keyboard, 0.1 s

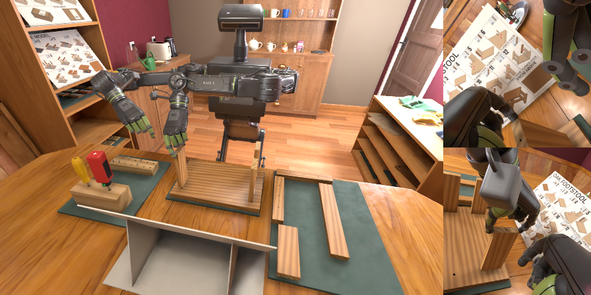R -276 391 691, 28 95 10, 64 -11 -76, 45, tips 15 6 121, 15 89 123, 7 43 74, -10 40 66, -21 39 59. L -154 419 622, 15 99 -5, 23 1 97, 40, tips 14 -10 125, 15 -85 126, 6 -45 63, -10 -43 56, -22 -41 51. Base. Camera 1397, 0 56 83, 100 0 0

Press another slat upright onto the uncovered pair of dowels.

R> d8 f1 s2 L> d2 r6 i1 e3 j1 z8 thumb 0 1 0 middle 0 1 4 ring 0 1 2 little 0 1 1
